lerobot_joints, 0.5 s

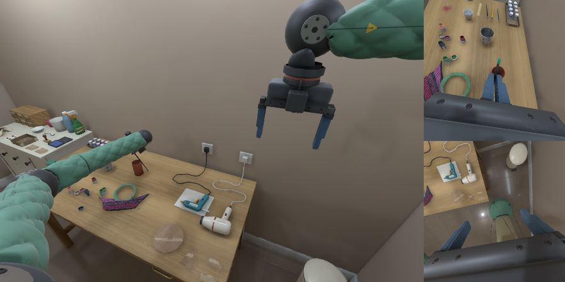R joints 118 30 -92 121 -63 88 -89, 543 26 703, 0 0 -100, 0 -100 0, 110. L joints 45 60 -51 68 27 -76 -87, 827 859 243, 14 67 -73, 99 -16 4, 5. Torso joints 887. Camera 147 41 918, 78 33 -53, 39 -92 0
{"right_j1.pos": 118.3, "right_j2.pos": 29.8, "right_j3.pos": -91.8, "right_j4.pos": 121.2, "right_j5.pos": -63.1, "right_j6.pos": 87.9, "right_j7.pos": -89.4, "right_grip.pos": 100, "left_j1.pos": 45.2, "left_j2.pos": 60.0, "left_j3.pos": -50.9, "left_j4.pos": 67.9, "left_j5.pos": 27.2, "left_j6.pos": -76.2, "left_j7.pos": -87.2, "left_grip.pos": 4, "t1.pos": 887.0}

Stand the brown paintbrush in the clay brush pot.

{"right_j1.pos": 118.3, "right_j2.pos": 29.8, "right_j3.pos": -91.8, "right_j4.pos": 121.3, "right_j5.pos": -63.0, "right_j6.pos": 87.9, "right_j7.pos": -89.4, "right_grip.pos": 100, "left_j1.pos": 50.1, "left_j2.pos": 56.5, "left_j3.pos": -56.7, "left_j4.pos": 56.8, "left_j5.pos": 5.6, "left_j6.pos": -68.1, "left_j7.pos": -84.8, "left_grip.pos": 0, "t1.pos": 887.0}
